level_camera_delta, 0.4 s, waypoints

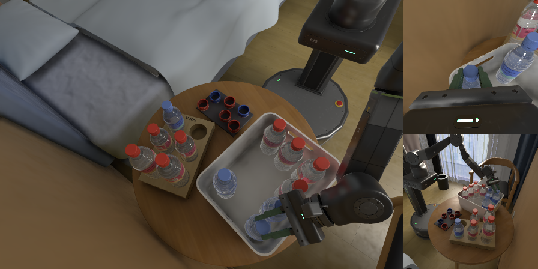R 84 584 4, -81 54 -23, -27 0 96, 34. Camera 1450, -11 90 41, 99 12 0

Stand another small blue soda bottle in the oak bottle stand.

R494348509500500500497
